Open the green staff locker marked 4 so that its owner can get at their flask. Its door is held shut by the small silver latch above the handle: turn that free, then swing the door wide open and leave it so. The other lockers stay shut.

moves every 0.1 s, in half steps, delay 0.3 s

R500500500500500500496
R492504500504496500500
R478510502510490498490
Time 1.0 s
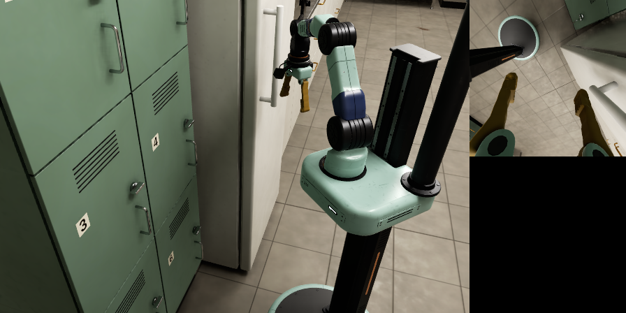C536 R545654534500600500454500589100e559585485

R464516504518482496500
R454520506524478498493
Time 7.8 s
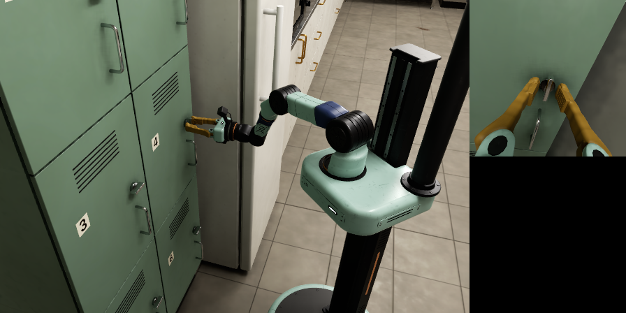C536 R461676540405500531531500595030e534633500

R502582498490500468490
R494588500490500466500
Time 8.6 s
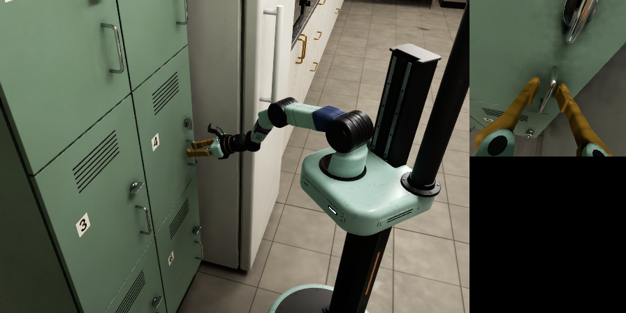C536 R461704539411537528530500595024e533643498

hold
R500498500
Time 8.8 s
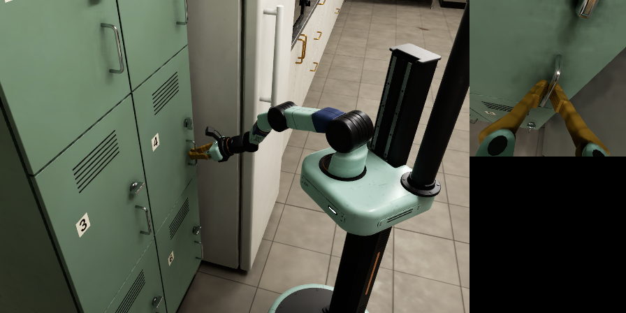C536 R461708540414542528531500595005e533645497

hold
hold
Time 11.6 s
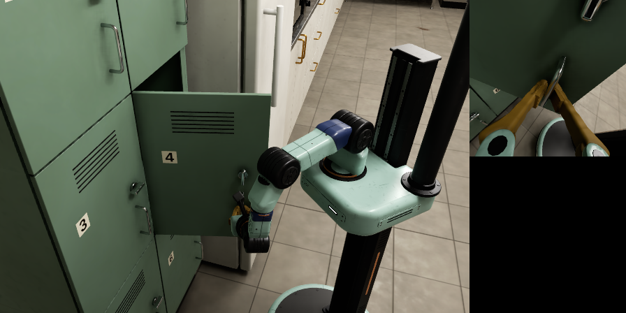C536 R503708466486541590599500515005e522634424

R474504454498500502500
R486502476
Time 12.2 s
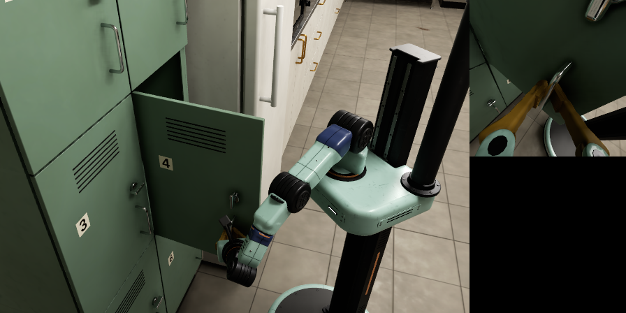C536 R496708447488542590599500514005e529647419

hold
R498500500500500500513
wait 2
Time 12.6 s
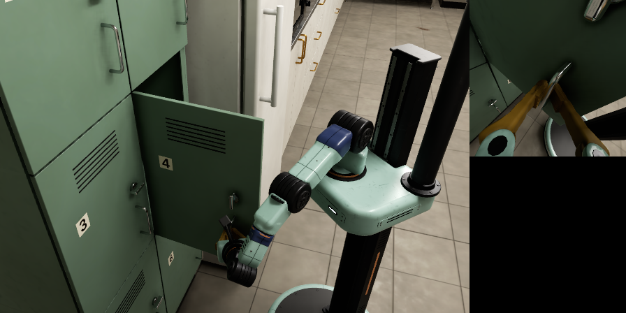C536 R496708447487542590599500514005e529647419

hold
hold
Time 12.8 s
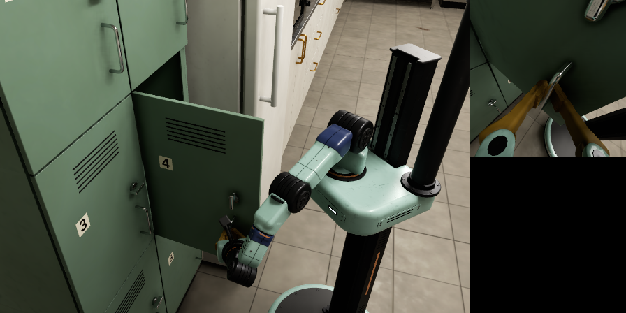C536 R495708447487542590599500514005e529647419

hold
hold
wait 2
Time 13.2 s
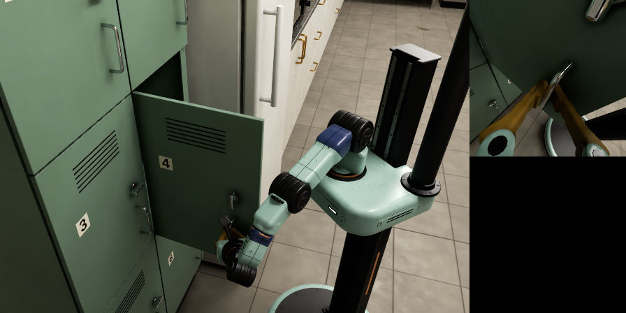C536 R495708447487542590599500514005e529647419

hold
R502498492498500500500
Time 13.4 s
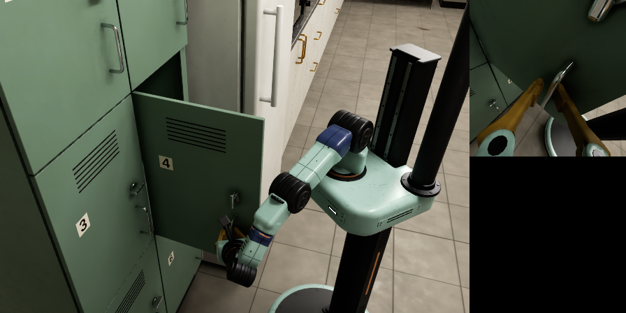C536 R495708447487542590599500514018e529647419

R504494472494500498500
R508488452490498498500
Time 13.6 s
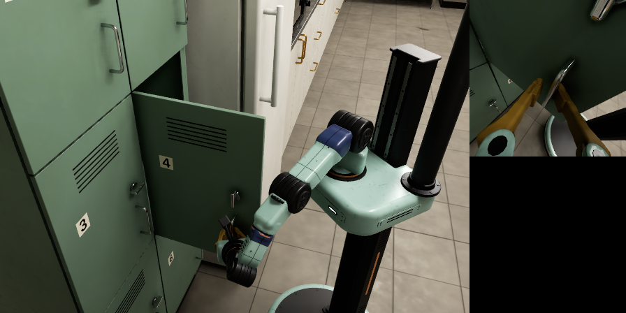C536 R495708447487542590599500514018e529647419

R512484434486496498500
R520484428484494498517
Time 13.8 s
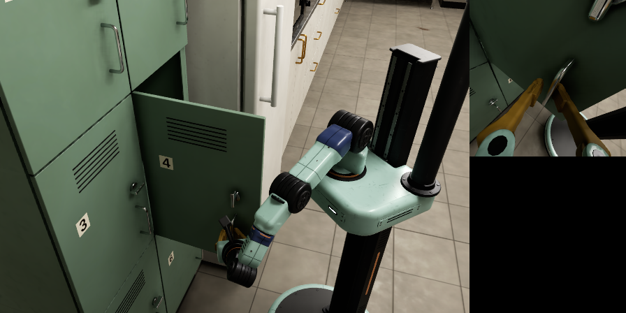C536 R496708446487543589599500514018e529647419

R532482430482490496500
R544482436482488496533
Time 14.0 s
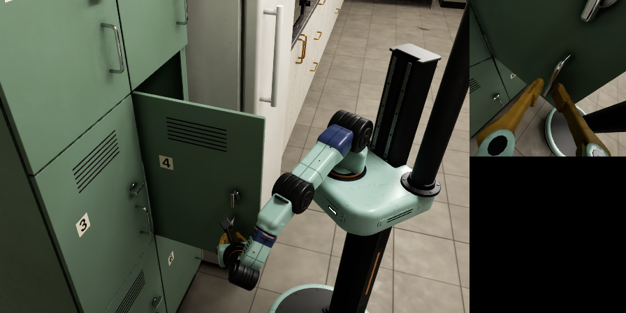C536 R497706439487547587599500515018e530646417

R556482444484486496500
R558486456486486496500
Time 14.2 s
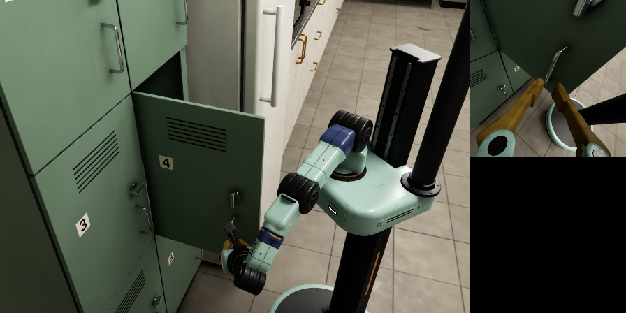C536 R499704431485553584598500518018e533644414

R552488470488488496500
R538492484492492496500
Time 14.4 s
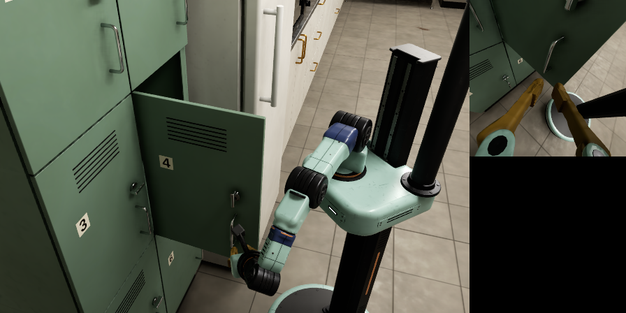C536 R504702424481558579597500523020e536636411

R520496494
hold
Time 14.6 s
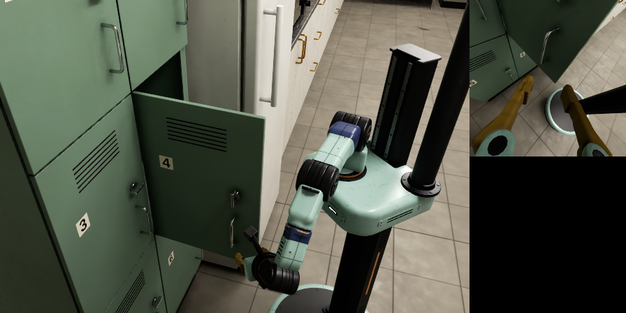C536 R510701420477562575596501529051e540630408

hold
hold
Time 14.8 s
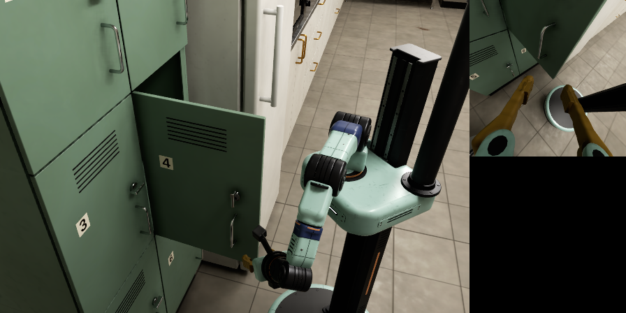C536 R514700418476564573595500532051e543625407

hold
hold
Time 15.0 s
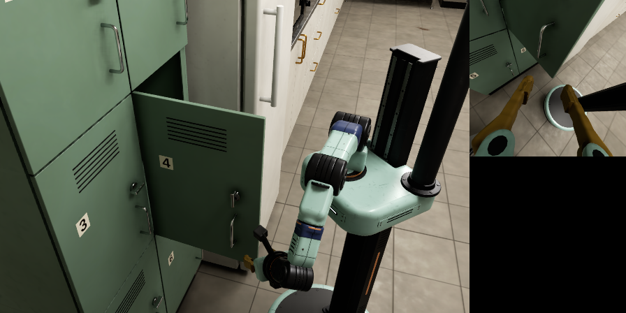C536 R514700418476564573595500531051e543625406

hold
hold
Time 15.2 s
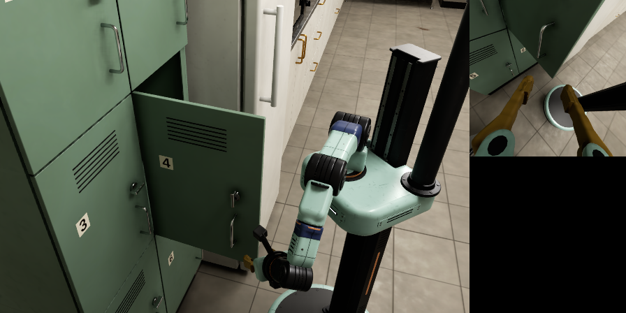C536 R514700418476564573595500531051e543625406

hold
hold
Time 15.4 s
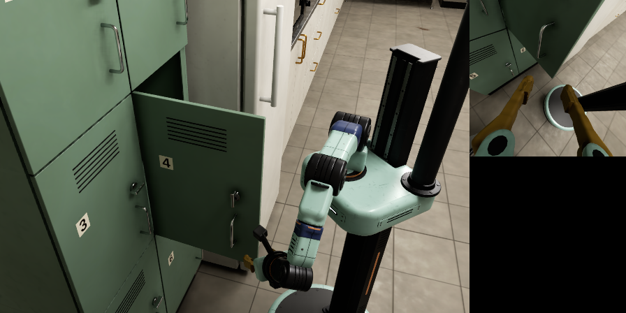C536 R514700418476564573595500531051e543625406

hold
hold
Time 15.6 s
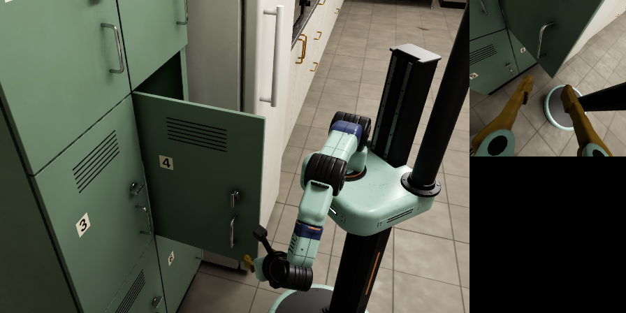C536 R514700418476564573595500531051e543625406

hold
